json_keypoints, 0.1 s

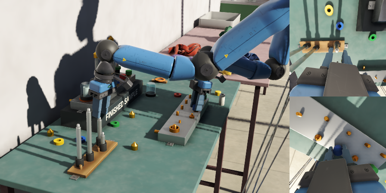R 404 4 58, 12 10 -99, 67 -75 0, 29. L 660 391 137, 14 -3 -99, -20 -98 0, 31. Base. Camera 108 1485 655, 31 -88 -35, -94 -35 3
{"right": {"points": [390.4, -8.5, 176.9, 387.8, 21.9, 58.2, 420.7, -14.9, 58.3]}, "left": {"points": [643.2, 394.9, 256.2, 655.2, 366.3, 137.5, 665.6, 416.6, 137.5]}, "base": [0.0, 0.0, 0.000]}

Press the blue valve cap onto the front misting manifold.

{"right": {"points": [391.7, -7.7, 163.8, 392.4, 17.0, 45.0, 416.4, -9.8, 45.1]}, "left": {"points": [646.7, 396.0, 223.0, 658.1, 367.2, 104.3, 668.5, 417.5, 104.2]}, "base": [0.0, 0.2, 0.000]}
